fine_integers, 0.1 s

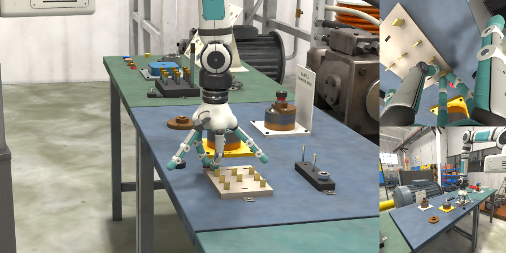R 412 -200 35, 0 0 -100, 20 98 0, 17, tips 0 -16 146, 109 -35 133, 9 13 146, -10 14 147, -113 -36 129. Base. Camera -222 -1446 542, 40 87 -29, 91 -41 2
41204,-20045,3458,-3125,-31245,29,1692,0,-1617,14647,10880,-3533,13288,942,1337,14634,-988,1366,14659,-11285,-3650,12898,0,0,0

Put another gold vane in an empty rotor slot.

41210,-20041,3460,-3128,-31244,23,1246,0,-1317,14647,11253,-3645,12911,742,1037,14634,-788,1066,14659,-11296,-3644,12888,0,2,0
